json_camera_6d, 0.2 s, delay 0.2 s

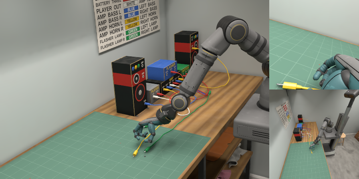R 27 201 1239, -29 96 -5, -78 -20 60, 11, tips 14 23 90, 15 56 92, 5 36 62. Base. Camera 664, -7 -93 -35
{"arm": {"position": [0.027, 0.201, 1.239], "rotation": [-0.560, -0.216, -0.800, -0.775, -0.203, 0.598], "gripper": 0.011, "thumb": [0.014, 0.023, 0.090], "index": [0.015, 0.056, 0.092], "middle": [0.005, 0.036, 0.062]}, "base": [0.000, 0.000, 0.000]}

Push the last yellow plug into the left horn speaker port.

{"arm": {"position": [0.020, 0.210, 1.237], "rotation": [-0.495, -0.204, -0.845, -0.831, -0.173, 0.529], "gripper": 0.011, "thumb": [0.014, 0.023, 0.090], "index": [0.014, 0.056, 0.092], "middle": [0.005, 0.037, 0.062]}, "base": [0.000, 0.000, 0.000]}
